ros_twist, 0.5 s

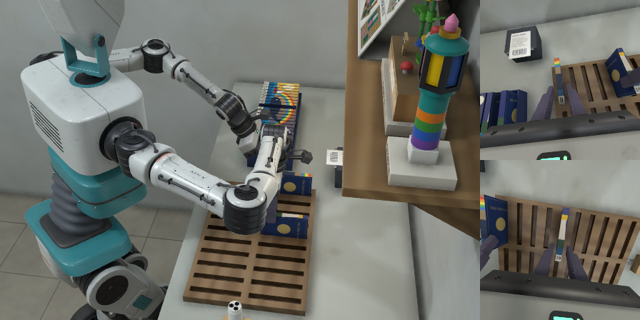R 359 -365 99, 0 0 -100, -74 -67 0, 32. L 494 -243 102, 38 -42 -82, -74 -67 0, 32. Base. Camera -421 -1214 1191, 49 62 -62, 78 -63 -1

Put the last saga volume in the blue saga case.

right_twist: {linear: {x: 0.000, y: 0.000, z: 0.020}, angular: {x: 0.00, y: 0.00, z: 0.00}}
right_gripper: {position: 0.000}
left_twist: {linear: {x: 0.000, y: 0.000, z: 0.018}, angular: {x: 0.00, y: 0.00, z: 0.00}}
left_gripper: {position: 0.000}
cmd_vel: {linear: {x: 0.000, y: 0.000}, angular: {z: 0.000}}
